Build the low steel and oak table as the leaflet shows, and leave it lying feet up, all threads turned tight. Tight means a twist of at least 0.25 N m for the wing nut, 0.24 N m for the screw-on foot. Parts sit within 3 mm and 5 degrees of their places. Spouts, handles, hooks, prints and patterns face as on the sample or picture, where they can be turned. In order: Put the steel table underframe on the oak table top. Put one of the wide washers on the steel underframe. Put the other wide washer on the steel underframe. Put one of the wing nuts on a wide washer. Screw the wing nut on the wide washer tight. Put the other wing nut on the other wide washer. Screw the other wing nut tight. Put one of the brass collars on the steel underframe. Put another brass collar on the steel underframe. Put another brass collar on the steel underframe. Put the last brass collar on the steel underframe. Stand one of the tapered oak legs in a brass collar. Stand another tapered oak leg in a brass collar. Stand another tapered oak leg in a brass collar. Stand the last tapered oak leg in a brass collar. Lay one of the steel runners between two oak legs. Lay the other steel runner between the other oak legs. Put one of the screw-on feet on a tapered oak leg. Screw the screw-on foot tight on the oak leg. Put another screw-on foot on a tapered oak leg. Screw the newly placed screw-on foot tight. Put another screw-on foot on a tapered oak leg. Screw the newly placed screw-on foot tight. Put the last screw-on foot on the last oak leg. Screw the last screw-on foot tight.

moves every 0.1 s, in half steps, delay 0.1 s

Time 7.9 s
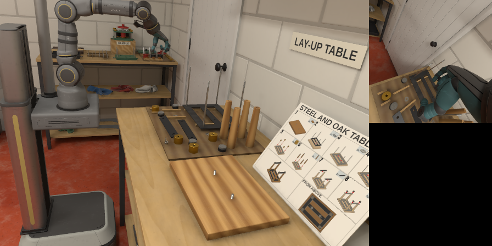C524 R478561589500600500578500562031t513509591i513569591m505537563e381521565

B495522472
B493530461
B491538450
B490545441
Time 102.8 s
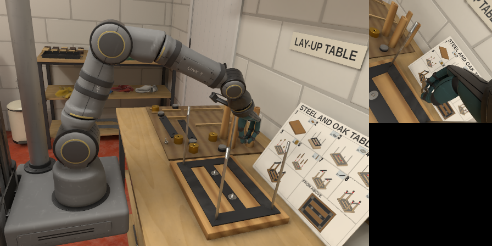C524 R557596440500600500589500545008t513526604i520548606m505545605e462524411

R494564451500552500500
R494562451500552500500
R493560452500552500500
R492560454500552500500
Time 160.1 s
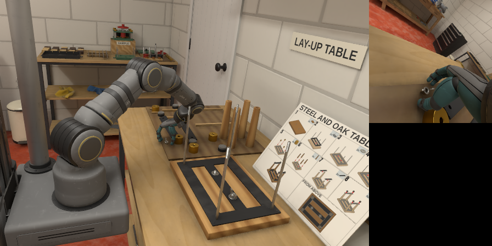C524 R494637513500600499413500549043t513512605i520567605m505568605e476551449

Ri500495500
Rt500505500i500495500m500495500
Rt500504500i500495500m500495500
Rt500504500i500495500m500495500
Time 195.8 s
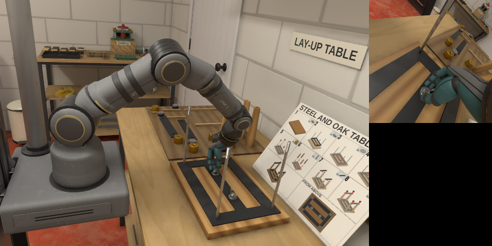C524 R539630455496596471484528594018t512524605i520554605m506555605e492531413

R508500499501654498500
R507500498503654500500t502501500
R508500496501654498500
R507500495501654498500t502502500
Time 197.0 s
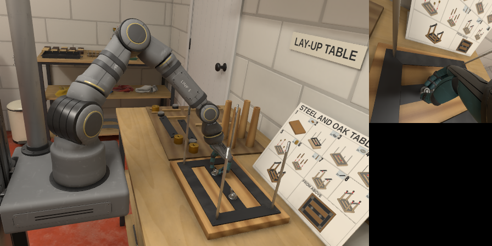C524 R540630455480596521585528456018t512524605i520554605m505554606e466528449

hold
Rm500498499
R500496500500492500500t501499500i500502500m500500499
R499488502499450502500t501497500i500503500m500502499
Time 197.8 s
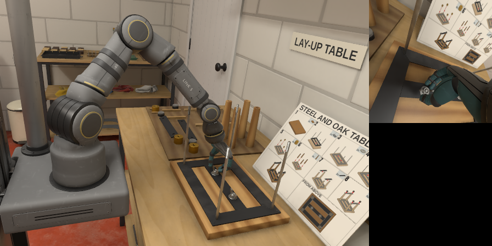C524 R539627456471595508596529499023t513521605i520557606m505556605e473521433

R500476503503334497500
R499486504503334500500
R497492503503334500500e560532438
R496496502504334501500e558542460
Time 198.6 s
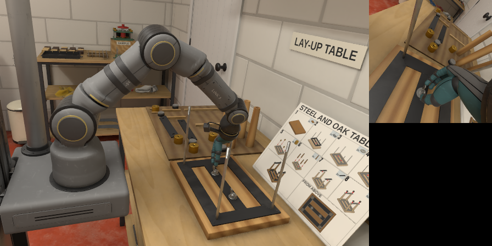C524 R539623455497596471480528594018t513524604i520554605m505555605e491529415

R496500492502336501500t500508498i500496499m500496499
R499500492500336500500t499495502i501502501m500501501
R501500493500338500500t499496501
R501506493500346500500
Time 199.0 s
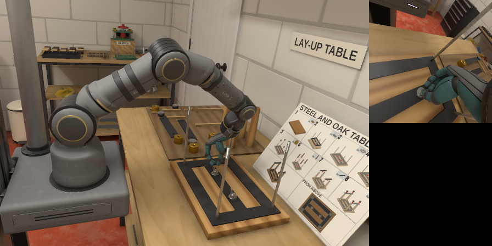C524 R539624454521596480415528544011t513529604i520552605m505553605e495535418

R501514493499366502500t500497500i500501500
R501524496499424502500
R500532500499488502500
R500530503500558500500
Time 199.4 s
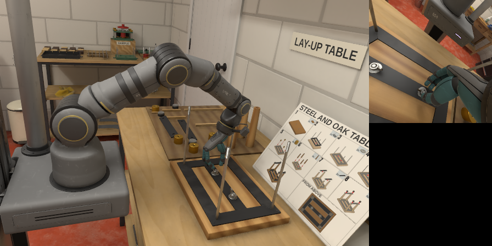C524 R539626454528596496405527484017t512525604i520554605m505554605e496538421

R500524503500606500500
R499514504501636498500
R502506504500648500500
R502502507500652500500
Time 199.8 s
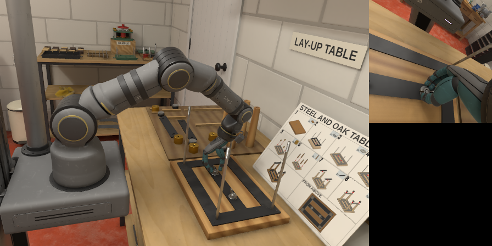C524 R539630454523596482410528534017t512524604i520554605m505554605e497538418

R503500505502654501500e479460482
R506500505502654501500
R506498502500654500500t501501500
R507498501500654500500m500499499
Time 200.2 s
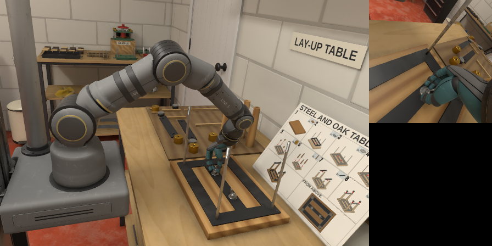C524 R539630455502596471464528589018t512523604i520554605m505555606e493532416

R508498499501654498500
R508500499501654498500t502502500m500498499
R508500496501654498500
R508500496500654500500t502502500
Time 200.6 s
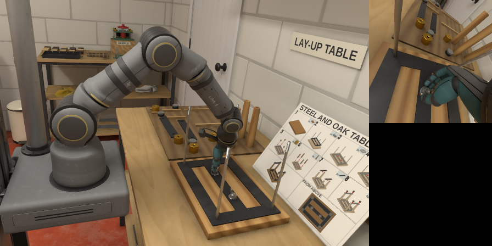C524 R539630455480596479542528586018t512524605i520554605m506555605e486525418

R507500495500654500500
R505500494500654500500
R504500493501654498500m499497500
R504498493500654497500
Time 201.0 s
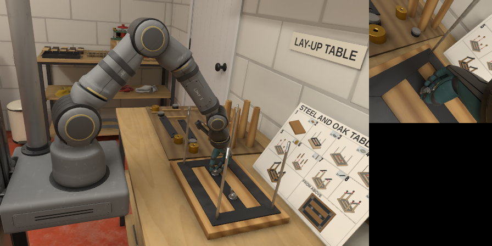C524 R539630456470595500592529527017t513525605i520554605m506555605e476522432

R504496493498646496500e411552640
R504494495498608496500e431548607
Rt499499500
hold
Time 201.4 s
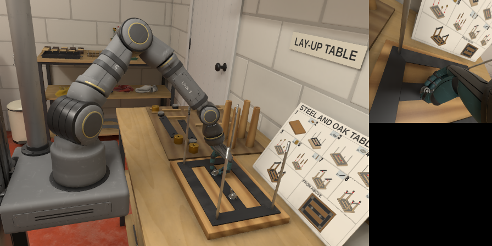C524 R540630455478596519587528460016t513525605i520554605m505554606e466528450

hold
hold
Rm500499499
R498496499500492500500t501499500i500502500m500501499
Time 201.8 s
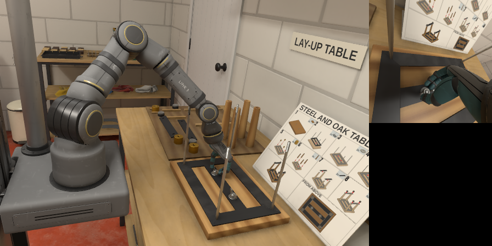C524 R540630455480596521585527454018t512524605i520554605m505554606e465529451

R499488502499452502500t501497500i500503500m500503499
R497476503500404503500
R499466504500364503500
R500460503503344500500
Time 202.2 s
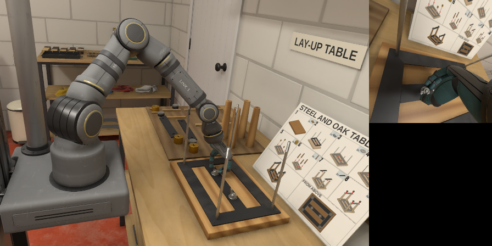C524 R539629456474596514594529480023t513521605i520557605m505556605e470523441

R502466504503338497500t500501500
R500476503503334497500t500501500e560496394
R499486504503334497500
R496492502503334500500
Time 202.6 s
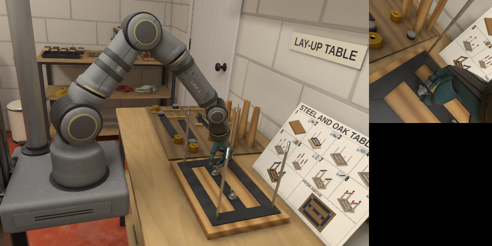C524 R539624455473595489576529558023t513522605i520557605m505557605e479520423

R494496500504334501500
R494498498504334501500t500503500i500497500m500498501
R495498496503334503500t500504499i500498499m500499500
R495500493502336501500t501512497i499494499m500496499
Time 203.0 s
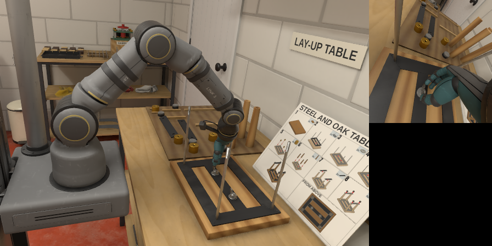C524 R539624455491596472502528596021t513523605i520556605m505556605e488527417

R495500493500336500500t500503500i500499500m500499500
R496500492500336500500t501508498i499496499m500496499e528542523
R499498492500336500500t499495502i500501501m500500501e520536530
R499500492499338502500t499495501
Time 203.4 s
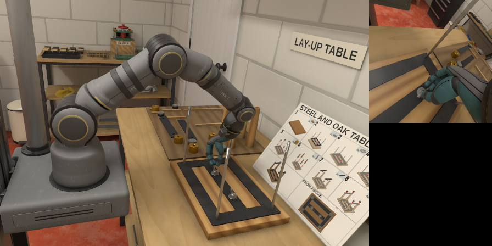C524 R539624454516596476426528562010t513530603i520552605m505553605e493533420

R501506493499348502500t499494501
R502514494499366502500
R503524497502424501500
R501532498500488500500
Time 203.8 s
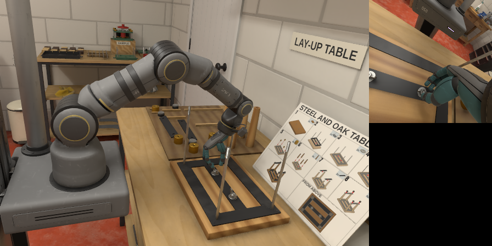C524 R539625454528596494404528490017t512525604i520554606m505554605e494536423

R499530502500560500500
R499524504500610500500
R500514506500642500500
R500506506500654500500
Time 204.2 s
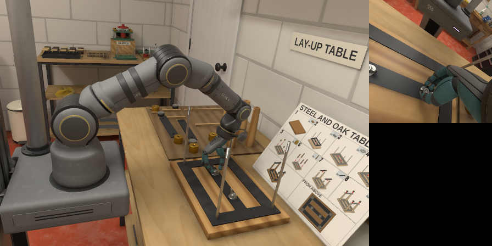C524 R539629454526596487405528517017t512524604i520554606m505554605e496538422

R502500507502658501500
R505498504502660501500
R506498505502660501500e469454487
R507500504500662500500t501501500
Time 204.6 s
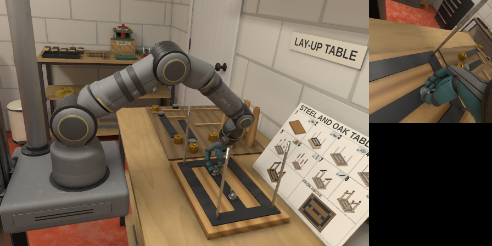C524 R539630455507596472450528582018t512524604i520554606m505555606e493533418

R509500502500660500500m500499499
R508498499500662500500
R508498496501660498500t502502500
R508498496501660498500
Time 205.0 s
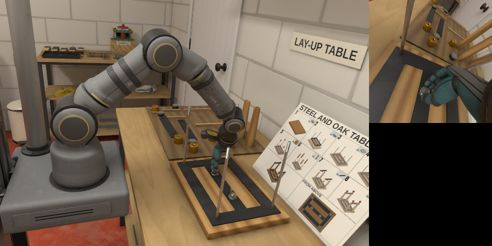C524 R539630455483596476531528591018t512524604i520554606m505555605e486525420

R507500495501660498500
R507500495501658498500m500498500
R507498495501646498500t502501500
R504498495500630497500
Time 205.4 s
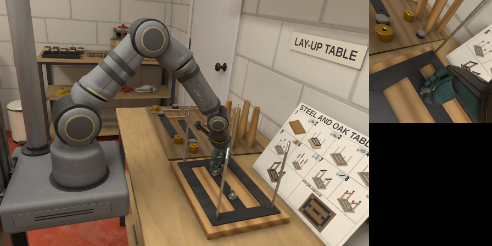C524 R539630456471596497589528536017t512524605i520554606m506555605e477522431

R504498495500612497500
R503500497498596499500m500497500e438538602
R503500500498584499500t503502500m499497499
R503500500498572499500m499496499
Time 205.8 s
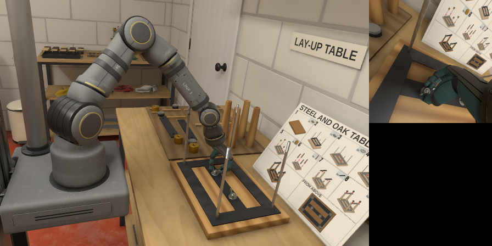C524 R540630456475596515594528479019t511523605i520554606m506555606e468527447

R502500501498550499500
Rt505504500
Rt506504499
Rt507505499
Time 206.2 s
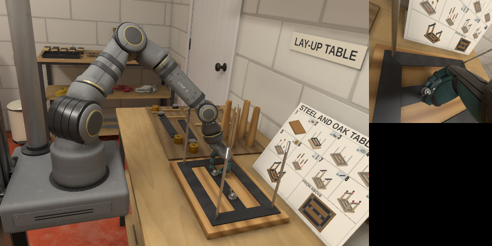C524 R540630456480596520585527455019t509523605i520554606m506555606e464531453

Rt508505499
Rm499496498
Rt508505499m499495498
hold
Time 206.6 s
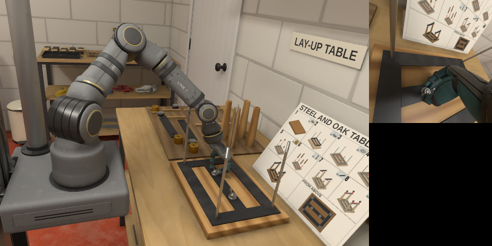C524 R540630456480596520585527454018t511524605i520554606m505555606e464531453

R501500498502504501500t508505499
R501500498502518501500
R501500498500534500500
R501500498500532500500m499495498
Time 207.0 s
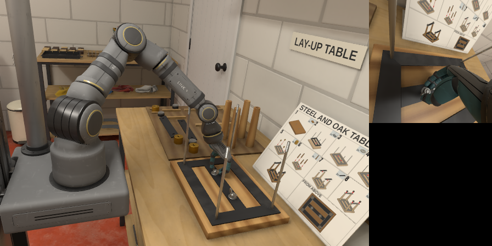C524 R540630456481596521583527451018t511523605i520554606m505555605e463532454

Rt509506499
Rt509506498m499494498
hold
hold
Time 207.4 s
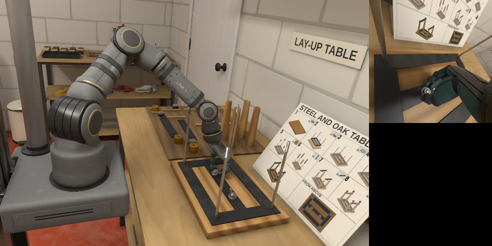C524 R540630456484596523577527442018t512523605i520554606m505555605e462533456

hold
Rt509507499
hold
hold
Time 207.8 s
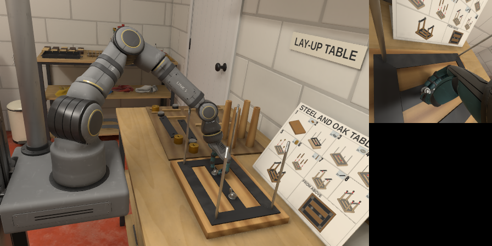C524 R540630456484596523577527442018t513524604i520554606m505554605e462534456

R500498500500482500500t507504498i500503499m500497498
R500500500500462500500t507500499i500506500m500501499
R500500500500444500500t507499499
R500498500499434502500t505498499m500502499
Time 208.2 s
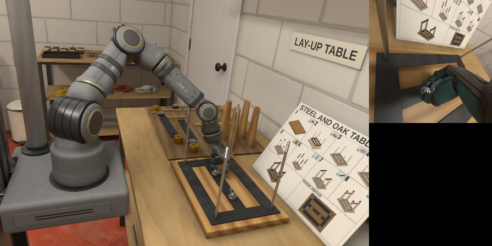C524 R540630456481596521583527451020t516524604i520557605m505555605e464531453

R501490498500432500500t503497500m500503500
R501480498500432500500t499497500m500503501
R501464498500434500500t495497501m500503501
R500456500500430500500t494500501i500498500m500499501
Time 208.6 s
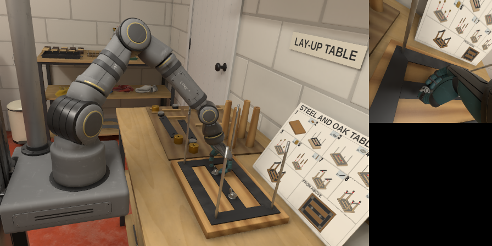C524 R540629456475596513595527484025t519521604i520560606m505558605e469524443

R500464500502410501500t495504500i500496499m500498500
R499478502502388501500t497501500i500498499m500498500e543478411
R499488502500370500500i500499500
R497494503501360498500
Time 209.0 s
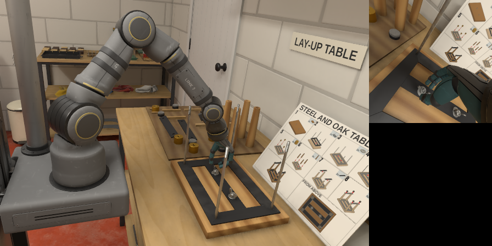C524 R539624456471596499591528530022t513522604i520557605m505557605e475520430

R496496502501356498500
R494498500503354500500
R496498499502354501500
R494498498502354501500t500502500i500497500m500498500
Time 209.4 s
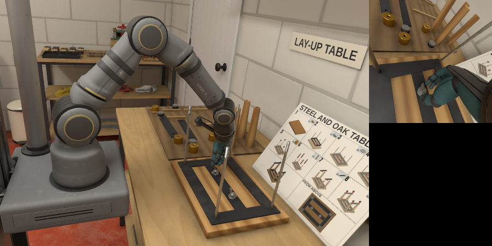C524 R539624455480596479544528585023t513521604i520557606m505557605e483523421

R495500496502356501500t500503499i500497499
R495500496502356501500t501513497i499493498m500494498
R497500495502356501500t500501500i500499500m500499500e535542511
R498500493500356500500t500508498i500496499m500496498
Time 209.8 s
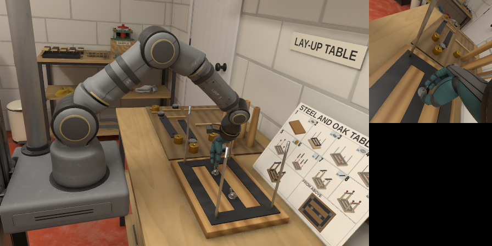C524 R538624455500596471471528591013t513527603i519552604m505553604e490529420

R496500492500356500500t499496502i501502501m500501501
R499500492500356500500t500503500i500499500m500498500
R499498492500356500500t500495502i500502501m500502502
R501500493500356500500t500497501
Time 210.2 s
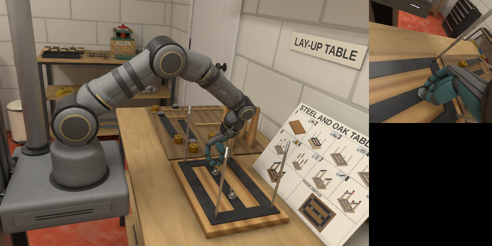C524 R539624454521596480415528544012t513528604i520552605m505552605e493534423

R501506493499360502500
R502514494499374502500m500501500
R503524497499426502500
R501532498500488500500
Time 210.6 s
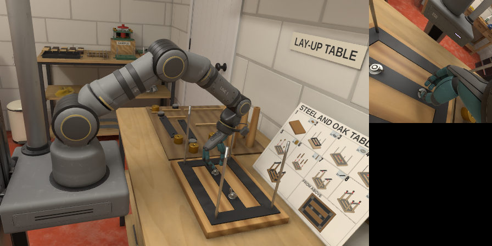C524 R539625454529596499407527476016t513525605i520553605m505554606e493536426

R500530500500546500500
R499522502500582500500
R499512504500602500500e505506494
R499506504500608500500
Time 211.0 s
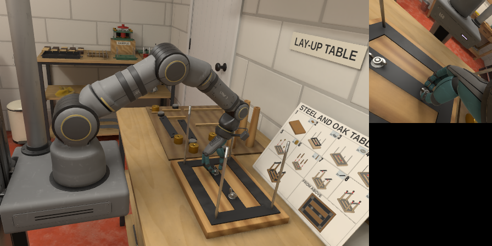C524 R539630454528596493404527495016t513525605i520553605m505554605e495538425

R499502504500610500500
R500500503500608500500
R500500500500602500500
R500500500500594500500
